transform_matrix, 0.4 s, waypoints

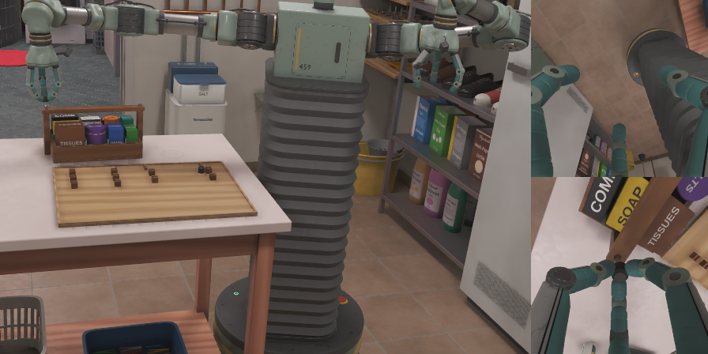R 248 -792 1060, -1 4 -100, 93 37 1, 13, tips 0 -14 146, 13 8 146, -13 7 146. L 368 286 1214, 0 0 -100, 34 -94 0, 92, tips 0 53 146, 47 -27 147, -46 -27 147. Base. Camera 2229 -213 1648, -93 3 -37, 0 100 8
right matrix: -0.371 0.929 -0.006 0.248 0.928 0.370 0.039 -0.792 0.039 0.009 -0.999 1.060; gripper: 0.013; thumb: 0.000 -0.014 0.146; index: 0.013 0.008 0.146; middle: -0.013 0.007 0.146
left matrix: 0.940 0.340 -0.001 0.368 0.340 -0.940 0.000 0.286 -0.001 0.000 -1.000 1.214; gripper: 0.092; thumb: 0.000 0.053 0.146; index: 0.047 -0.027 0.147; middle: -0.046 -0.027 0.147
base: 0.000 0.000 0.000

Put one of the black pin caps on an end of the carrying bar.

right matrix: -0.371 0.929 -0.005 0.245 0.928 0.371 0.038 -0.792 0.037 0.010 -0.999 1.050; gripper: 0.000; thumb: 0.000 -0.005 0.141; index: 0.001 -0.001 0.139; middle: 0.000 0.000 0.139
left matrix: 0.940 0.340 0.000 0.367 0.340 -0.940 0.000 0.286 0.000 0.000 -1.000 1.215; middle: -0.047 -0.027 0.147
